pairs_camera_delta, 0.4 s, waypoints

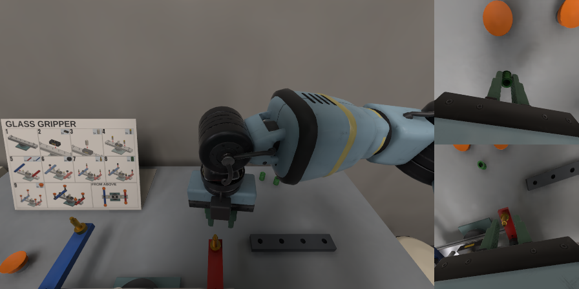R 8 157 369, 0 79 61, 100 6 -7, 30. L -592 350 317, 0 79 61, 100 0 1, 18. Base. Camera 537, 0 -79 -61

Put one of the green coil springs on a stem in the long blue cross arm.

R: position x=+70 y=-35 z=+117 rotation rx=+0.1 ry=+16.2 rz=+12.3 grip=+10 | L: position x=+106 y=-98 z=+22 rotation rx=-0.1 ry=+0.1 rz=-0.1 grip=-18 | base forward=+0 left=+0 turn_left=+0.0
